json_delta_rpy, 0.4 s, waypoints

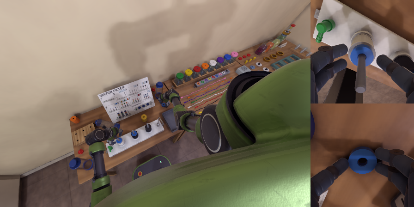R 562 -359 17, 0 0 -100, -86 -51 0, 36, tips 0 -28 145, 12 26 146, -12 25 147. L 402 120 156, 0 2 -100, 38 -92 -2, 40, tips 0 29 145, 12 -28 146, -12 -29 146. Base. Camera 92 -31 1010, 45 -23 -86, -45 -89 0

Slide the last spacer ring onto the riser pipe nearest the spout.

{"right": {"position": {"x": -2.2, "y": 3.6, "z": 20.6}, "rotation": {"roll": 0.3, "pitch": -0.4, "yaw": 0.3}, "grip": 0.15, "thumb": {"thumb_x": 0.0, "thumb_y": 6.2, "thumb_z": -0.8}, "index": {"index_x": 0.0, "index_y": -4.1, "index_z": -0.8}, "middle": {"middle_x": 0.0, "middle_y": -4.9, "middle_z": -0.8}}, "left": {"position": {"x": 51.7, "y": 27.8, "z": -5.6}, "rotation": {"roll": 1.1, "pitch": 1.3, "yaw": -20.3}, "grip": 0.49, "thumb": {"thumb_x": 0.0, "thumb_y": 10.9, "thumb_z": 0.3}, "index": {"index_x": 0.0, "index_y": -10.4, "index_z": 0.2}, "middle": {"middle_x": 0.0, "middle_y": -10.1, "middle_z": 0.2}}, "base": {"forward": -0.1, "left": 0.4, "turn_left": 0.0}}
